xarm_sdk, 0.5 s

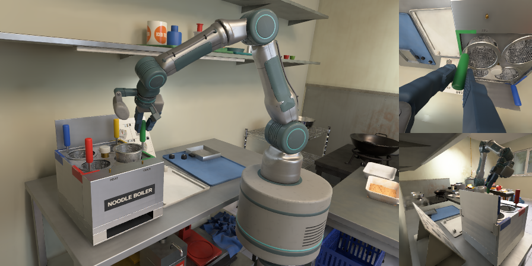R 277 499 346, 57 -5 -82, 9 100 0, 21. Base. Camera -630 805 602, 82 -51 -27, -51 -86 6
arm.set_servo_cartesian([277.1, 498.7, 346.0, -179.7, 34.8, 175.2])
arm.set_gripper_position(196)
base.move(0.0, 0.0, 0.0)

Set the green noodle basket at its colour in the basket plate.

arm.set_servo_cartesian([277.2, 498.3, 312.5, -179.8, 34.7, 175.2])
arm.set_gripper_position(1)
base.move(0.0, -0.1, 0.0)
